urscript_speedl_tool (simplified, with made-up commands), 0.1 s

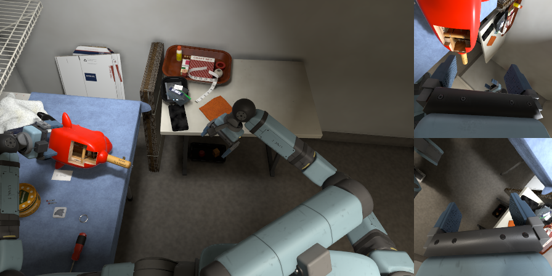R 109 1031 714, -44 89 -14, -71 -24 66, 94. L -442 1019 695, 52 60 61, 25 -79 55, 94. Camera 1291, 6 81 58, 100 -7 0

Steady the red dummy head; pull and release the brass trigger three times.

halt
